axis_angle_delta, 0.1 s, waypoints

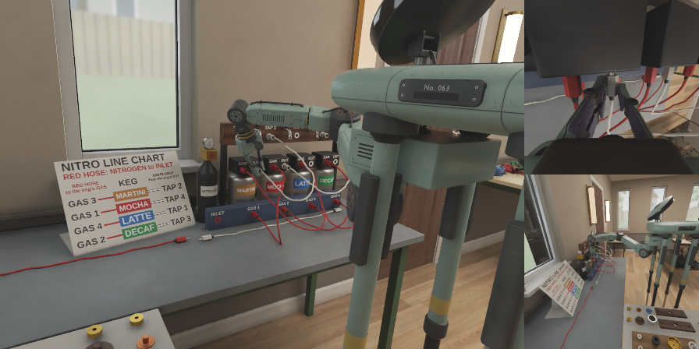R 808 -18 959, 12 -44 -89, -1 -90 44, 19. Base. Camera -300 625 1271, 83 -50 -25, -50 -86 5

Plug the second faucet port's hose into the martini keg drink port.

position: 1.0 -0.1 -0.1; rotation: 0.25 -0.29 0.92 1.0; gripper: 0.0
base: 0.1 0.0 0.0
